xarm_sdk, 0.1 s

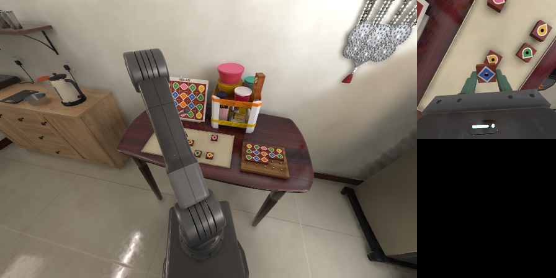R 608 75 85, 5 -28 -96, -95 -30 4, 43. Base. Camera -87 -8 734, 70 -8 -71, -11 -99 0
arm.set_servo_cartesian([607.9, 74.8, 85.0, 177.4, -16.3, -71.6])
arm.set_gripper_position(333)
base.move(0.0, 0.0, 0.0)

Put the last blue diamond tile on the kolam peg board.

arm.set_servo_cartesian([589.3, 32.4, 88.0, 177.5, -15.0, -67.3])
arm.set_gripper_position(263)
base.move(-0.2, -0.1, 0.0)
